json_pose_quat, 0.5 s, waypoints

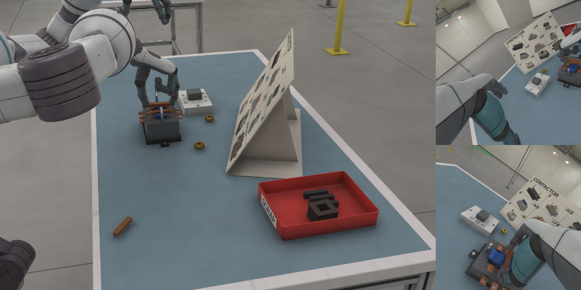R 595 288 98, -2 0 -100, 92 39 -2, 34, tips 23 20 153, 22 93 155, 9 56 79. L 465 627 240, 0 0 -100, -100 0 0, 119, tips 21 14 152, 30 -130 154, 6 -130 154. Base. Camera 949 -972 676, -13 86 -49, 99 15 0
{"right": {"position": [0.595, 0.288, 0.098], "rotation": [0.009, -0.553, -0.833, 0.006], "gripper": 0.034, "thumb": [0.023, 0.020, 0.153], "index": [0.022, 0.093, 0.155], "middle": [0.009, 0.056, 0.079]}, "left": {"position": [0.465, 0.627, 0.240], "rotation": [0.000, -0.707, 0.707, 0.000], "gripper": 0.119, "thumb": [0.021, 0.014, 0.152], "index": [0.030, -0.130, 0.154], "middle": [0.006, -0.130, 0.154]}, "base": [0.000, 0.000, 0.000]}

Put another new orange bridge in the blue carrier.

{"right": {"position": [0.597, 0.289, 0.090], "rotation": [0.034, -0.551, -0.833, 0.038], "gripper": 0.019, "thumb": [0.023, 0.035, 0.151], "index": [0.023, 0.079, 0.153], "middle": [0.009, 0.056, 0.078]}}
